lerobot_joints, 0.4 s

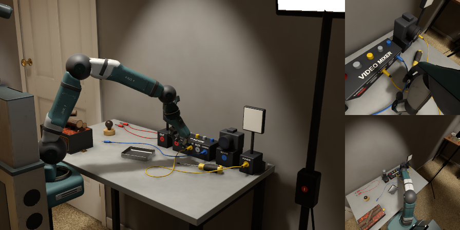R joints 32 15 101 49 54, 514 -242 83, 15 48 -86, 17 -87 -46, 17, tips 17 24 107, 17 70 108, 6 43 74. Torso joints 411. Camera -636 -1294 669, 70 66 -28, 69 -73 1
{"j1.pos": 32.1, "j2.pos": 14.8, "j3.pos": 101.2, "j4.pos": 48.5, "j5.pos": 54.2, "grip.pos": 18, "thumb_x.pos": 16.9, "thumb_y.pos": 24.2, "thumb_z.pos": 106.6, "index_x.pos": 17.4, "index_y.pos": 69.8, "index_z.pos": 107.6, "middle_x.pos": 6.5, "middle_y.pos": 43.1, "middle_z.pos": 73.7, "t1.pos": 411.1}

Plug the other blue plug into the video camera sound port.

{"j1.pos": 22.9, "j2.pos": 3.6, "j3.pos": 117.6, "j4.pos": 37.7, "j5.pos": 49.4, "grip.pos": 18, "thumb_x.pos": 16.8, "thumb_y.pos": 24.0, "thumb_z.pos": 106.6, "index_x.pos": 17.4, "index_y.pos": 69.9, "index_z.pos": 107.6, "middle_x.pos": 6.5, "middle_y.pos": 43.5, "middle_z.pos": 73.5, "t1.pos": 411.1}
